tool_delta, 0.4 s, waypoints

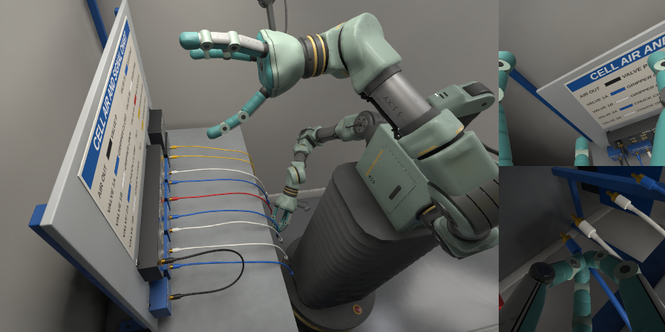R 205 972 538, -22 75 -62, -53 -63 -57, 0, tips 0 -2 147, 7 5 148, -7 4 148. L -54 197 348, -96 17 -21, -21 0 98, 142, tips 0 82 147, 71 -41 147, -71 -41 147. Base. Camera 1732, 6 74 67, 100 -8 0

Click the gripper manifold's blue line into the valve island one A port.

R513539457507501481564t500537466i457474448m544475448 L500500500500500500500
